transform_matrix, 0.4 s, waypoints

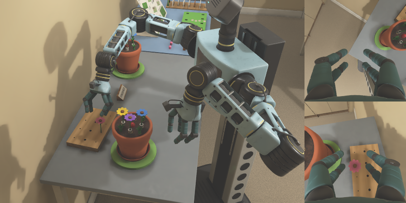R 559 -123 163, 36 44 -82, 77 -64 -1, 51, tips 19 -34 131, 19 34 131, -19 34 131, -19 -34 131. L 360 272 330, 26 0 -96, -1 -100 0, 35, tips 19 26 131, 19 -26 131, -19 -26 131, -19 26 131. Base. Camera 686 915 1038, -27 -73 -63, -94 34 0
right matrix: 0.536 0.765 0.357 0.559 0.627 -0.644 0.439 -0.123 0.565 -0.011 -0.825 0.163; gripper: 0.051; thumb: 0.019 -0.034 0.131; index: 0.019 0.034 0.131; middle: -0.019 0.034 0.131; ring: -0.019 -0.034 0.131
left matrix: 0.965 -0.005 0.263 0.360 -0.004 -1.000 -0.005 0.272 0.263 0.004 -0.965 0.330; gripper: 0.035; thumb: 0.019 0.026 0.131; index: 0.019 -0.026 0.131; middle: -0.019 -0.026 0.131; ring: -0.019 0.026 0.131
base: 0.000 0.000 0.000

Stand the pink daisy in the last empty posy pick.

right matrix: 0.532 0.760 0.372 0.556 0.623 -0.649 0.435 -0.123 0.573 0.000 -0.820 0.142; gripper: 0.055; thumb: 0.019 -0.036 0.131; index: 0.019 0.036 0.131; middle: -0.019 0.036 0.131; ring: -0.019 -0.036 0.131
left matrix: 0.965 -0.005 0.262 0.360 -0.004 -1.000 -0.005 0.272 0.262 0.003 -0.965 0.330; gripper: 0.036
